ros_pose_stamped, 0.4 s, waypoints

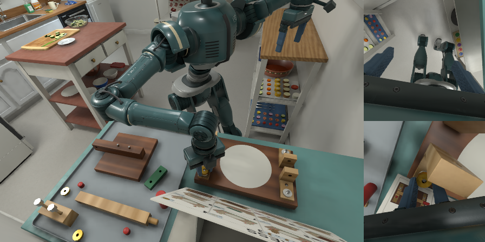R 426 -364 74, 0 0 -100, 24 97 0, 26. L 313 163 287, 0 0 -100, 0 -100 0, 110. Base. Camera 663 -563 613, -61 36 -70, 59 80 -10
right_pose: {position: {x: 0.4261, y: -0.3641, z: 0.0744}, orientation: {x: -0.123, y: -0.992, z: 0.001, w: 0.001}}
right_gripper: {position: 0.0263}
left_pose: {position: {x: 0.3127, y: 0.1629, z: 0.2866}, orientation: {x: 1.000, y: 0.001, z: 0.000, w: 0.000}}
left_gripper: {position: 0.1100}
base: {forward: 0.0000, left: 0.0000, turn_left: 0.000}

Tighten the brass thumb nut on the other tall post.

right_pose: {position: {x: 0.4251, y: -0.3637, z: 0.0743}, orientation: {x: -0.518, y: -0.855, z: -0.004, w: 0.007}}
right_gripper: {position: 0.0210}
left_pose: {position: {x: 0.3127, y: 0.1630, z: 0.2865}, orientation: {x: 1.000, y: 0.001, z: 0.000, w: 0.000}}
base: {forward: -0.0001, left: -0.0001, turn_left: 0.000}
